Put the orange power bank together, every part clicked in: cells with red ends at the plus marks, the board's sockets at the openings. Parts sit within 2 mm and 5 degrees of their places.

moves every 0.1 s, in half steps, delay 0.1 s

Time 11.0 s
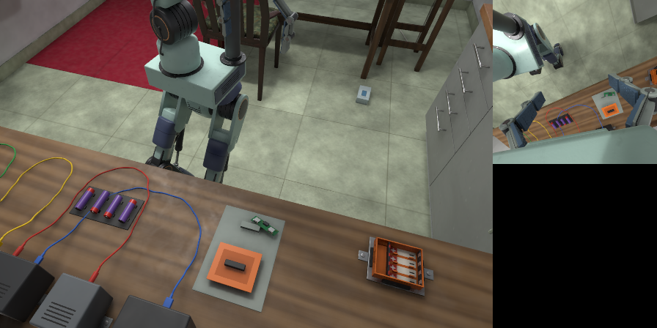C551 R510602425499600500588501452138e449531489

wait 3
Re492500494
hold
Re492500492
hold
hold
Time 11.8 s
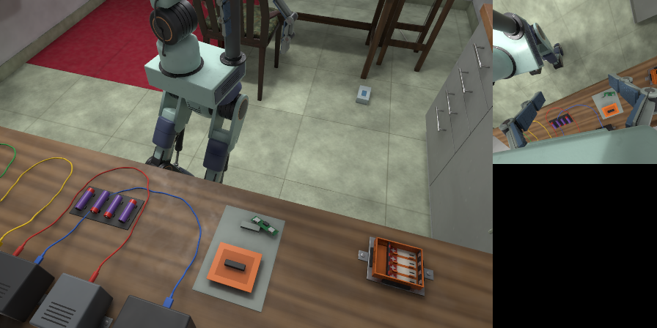C551 R510602425499600500587501451138e448531487

hold
hold
B500501500
B499504500
B498508500
B497512500
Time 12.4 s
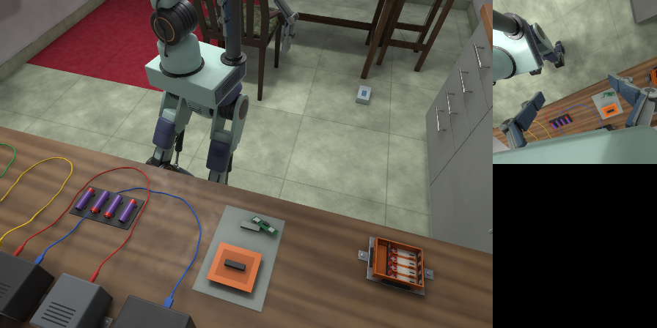C551 R511602425499600500587501452138e448531487

B496517500
B496521500
B495525500
B494528500
B493531500
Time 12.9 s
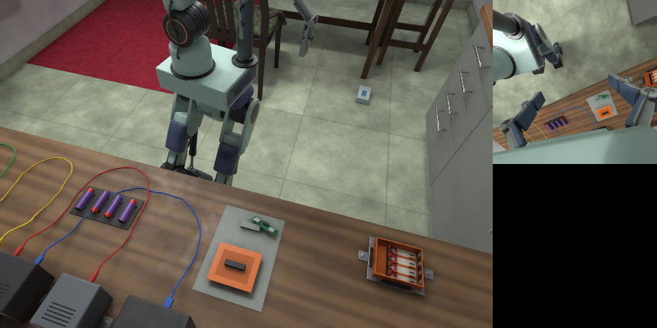C551 R521602421499600500587501452138e457531484

B493533500
B492534500
B492536500
B492538500
B492538500
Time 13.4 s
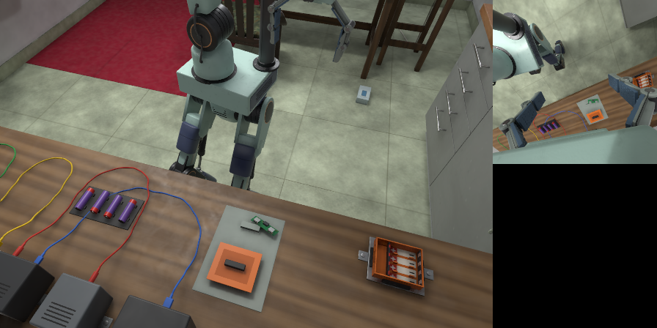C551 R540602416499600500587501452138e475531479

B492538500
B492536500
B492535500
B492534500
B493532500
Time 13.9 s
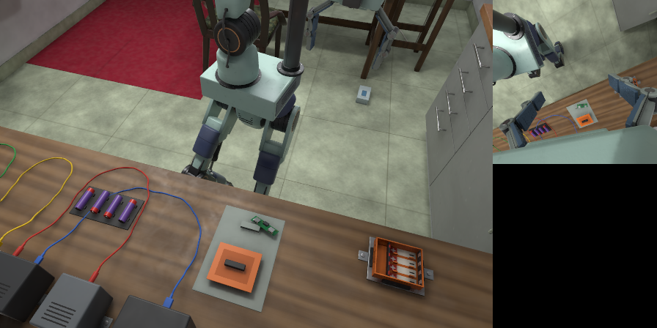C551 R559602410499600500587501452138e495531473

B494529500
B495526500
B495522500
B496518500
B497514500
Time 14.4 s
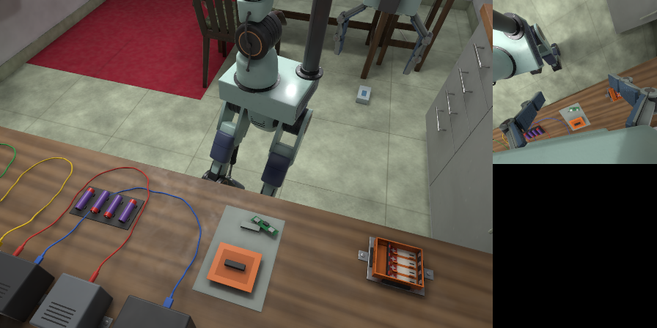C551 R574602406499600500587501452138e510531468

B498510500
B499505500
hold
hold
hold
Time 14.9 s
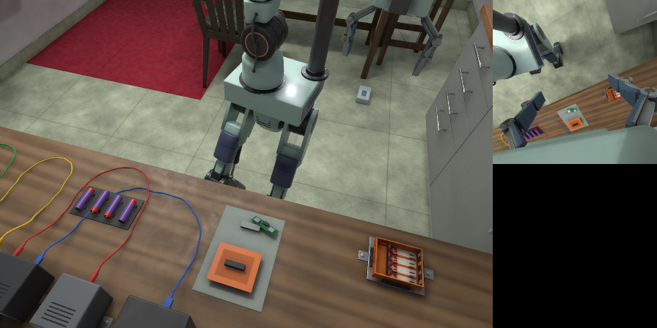C551 R577602405499600500587501452138e515531467

hold
R475506492500504500460
R446512484500508500460
R416518473500514500460
R395526466500520500460
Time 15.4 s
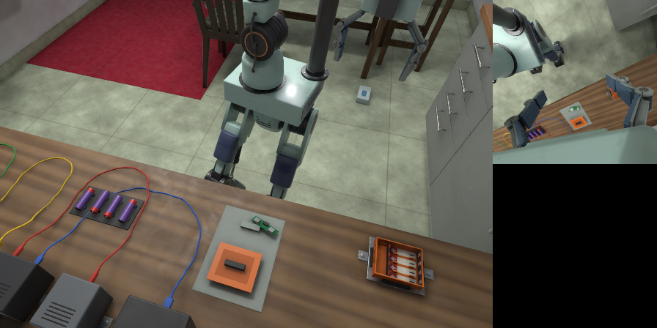C551 R569604402499600500585501448125e512531468

R384530463500524500462
R382530464500524500500
R385530465501524502500
R386532463499526502500e487502506
R386534463499526502500
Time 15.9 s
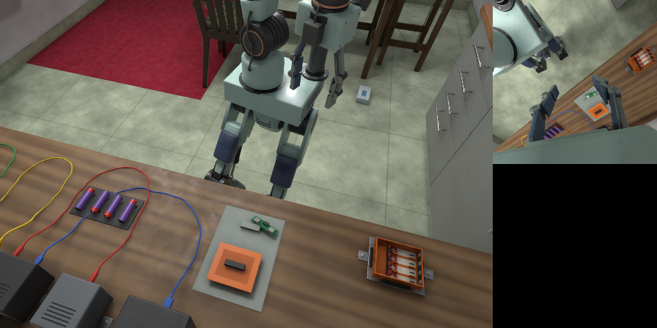C551 R541611394500600501573500432081e505532474

R386534463498526501500
R384536463499528502500
R384536463501528502500
R386536463501528502500
R386538463499530502500
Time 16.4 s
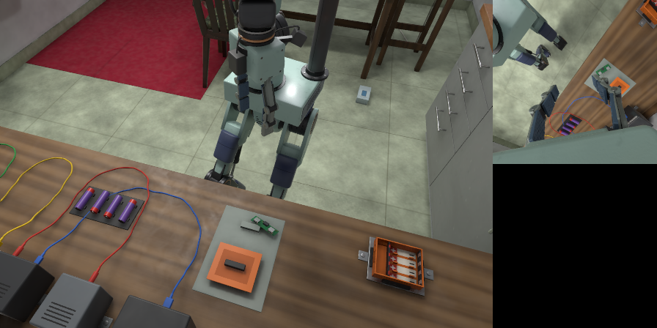C551 R506622383501600501552501414081e508532470

R384540463499530502500
R386540461499530502500
R387542460499530502500
R388544462499530502500
R386546463497532503500
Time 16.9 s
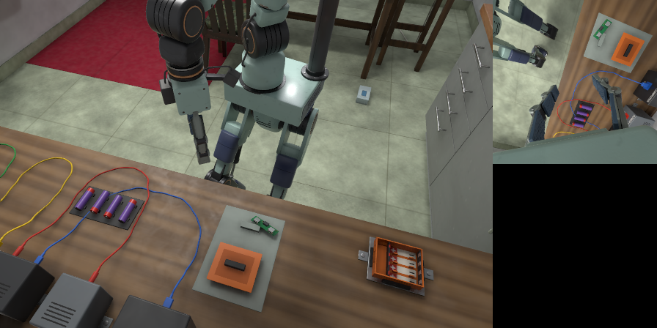C551 R475633374501600501525501403081e522534445

R390548462499532502500
R390552462499532502500e471558388
R392558461499532502500
R397562464499534502500
R402566467499534502500
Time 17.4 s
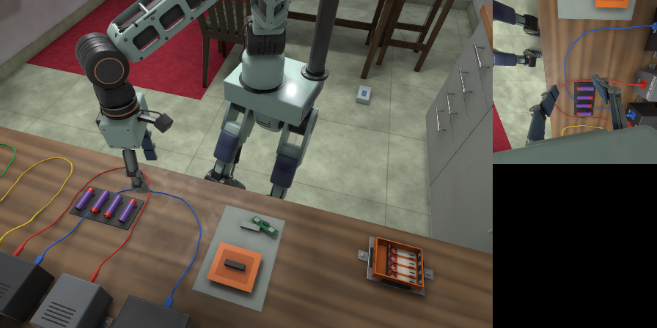C551 R445647365501600501495501400081e516548415

R415572469498532501500
R435572474496528501500
R462564483497518503500
R487548491
R500526494
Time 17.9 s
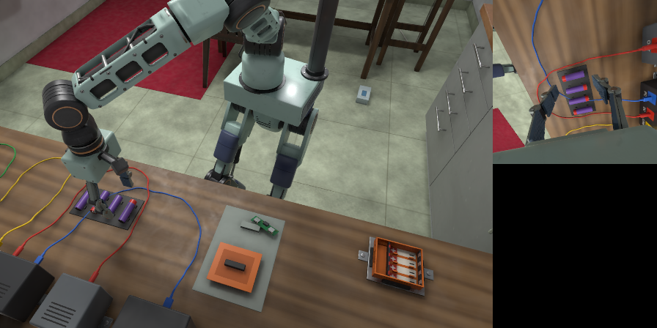C551 R427665360500600500472501404081e501565399

hold
hold
hold
hold
hold
R503518503
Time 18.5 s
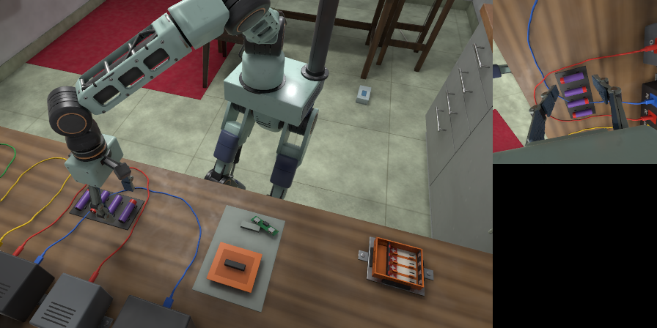C551 R428667359500600500472500404081e501566399

R507536509
R507538509501502498500
R505528505
R502522501500500500500
R502518499e504510491
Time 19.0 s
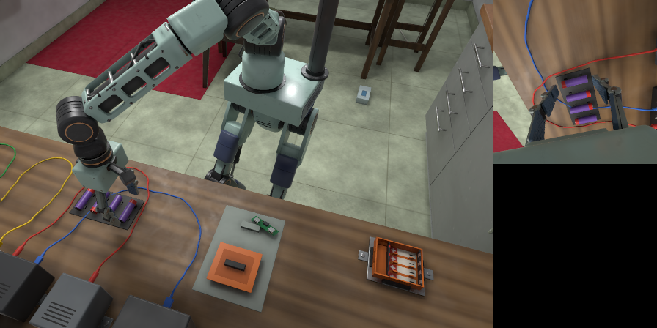C551 R429673360501600500471500404081e500568397

R500512500
hold
hold
R500500500500500500473
hold
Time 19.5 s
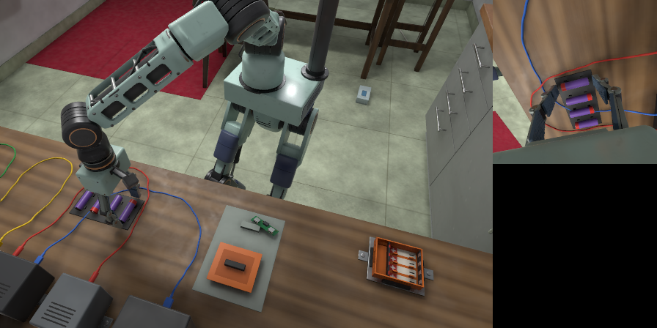C551 R429676360500600500472500404081e501569396

hold
hold
hold
hold
hold
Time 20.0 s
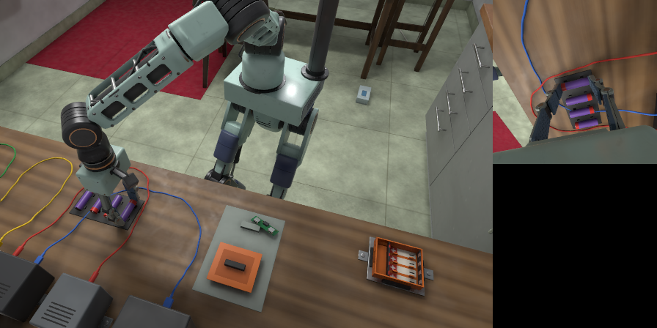C551 R429676360500600500472500404064e501569396

hold
R500486500
R504468499500498500500
R528448496500486500500
R558438492500472500500
